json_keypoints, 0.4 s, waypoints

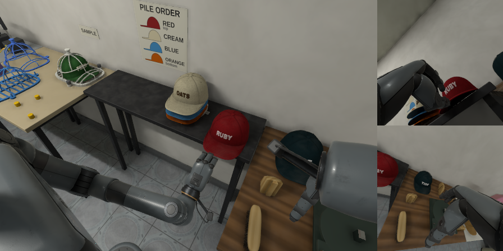R 455 -376 284, 0 1 -100, 97 -25 0, 96, tips 17 -13 122, 29 106 123, 6 107 125, -18 107 121. L 558 -95 50, 94 20 -28, -28 -1 -96, 10, tips 17 -13 124, 23 -40 113, 6 -39 108, -12 -38 106. Base. Camera 156 -299 656, 55 45 -70, 64 -77 1
{"right": {"points": [455.5, -376.9, 403.6, 399.1, -361.5, 283.8, 511.4, -390.6, 283.4], "thumb": [16.9, -12.7, 121.9], "index": [29.1, 106.0, 123.5], "middle": [5.6, 107.0, 124.6], "ring": [-18.0, 106.8, 121.1]}, "left": {"points": [445.3, -119.7, 83.5, 553.5, -95.6, 35.2, 562.2, -95.2, 64.4], "thumb": [16.7, -12.7, 123.6], "index": [23.1, -40.1, 113.0], "middle": [5.6, -39.2, 108.0], "ring": [-12.0, -37.7, 105.7]}, "base": [0.0, 0.0, 0.000]}

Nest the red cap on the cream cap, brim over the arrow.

{"right": {"points": [455.4, -376.7, 403.7, 399.0, -361.3, 283.9, 511.3, -390.4, 283.5]}, "left": {"points": [448.2, -117.8, 81.8, 556.7, -94.1, 34.1, 565.1, -93.7, 62.2], "thumb": [16.8, -12.6, 123.7], "index": [23.0, -36.4, 107.4], "middle": [5.6, -38.0, 104.4], "ring": [-12.0, -36.2, 101.2]}, "base": [0.1, 0.0, 0.000]}
